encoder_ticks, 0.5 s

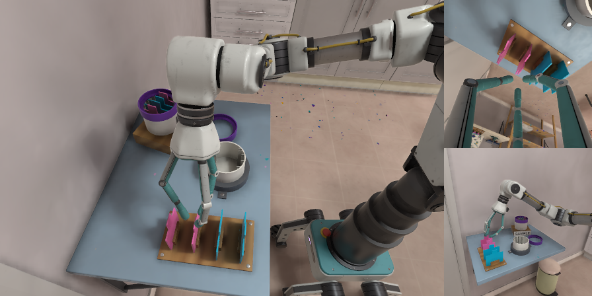R joints 74 16 -56 102 77 -95 -97, 591 121 140, 5 42 -91, -99 11 0, 22, tips 0 -18 200, 15 9 200, -15 9 200. Torso joints 307. Base. Camera 541 329 623, -1 -62 -79, -100 0 1
2885,2225,1406,3204,2923,966,945,22,0,-18,200,15,9,200,-15,9,200,307,0,0,2048

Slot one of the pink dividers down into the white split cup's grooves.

2875,2227,1393,3204,2909,970,947,22,0,-18,200,15,9,200,-15,9,200,307,0,0,2048
